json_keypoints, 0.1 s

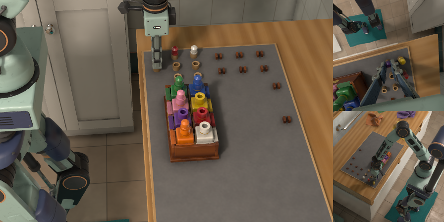R 382 188 52, 0 0 -100, -1 100 0, 17. Base. Camera 333 -857 1037, 5 65 -76, 100 -8 0
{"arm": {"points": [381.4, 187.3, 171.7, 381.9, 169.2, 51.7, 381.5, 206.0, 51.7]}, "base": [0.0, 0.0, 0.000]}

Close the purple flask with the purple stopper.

{"arm": {"points": [381.3, 187.4, 176.7, 381.8, 172.7, 56.7, 381.5, 202.6, 56.7]}}
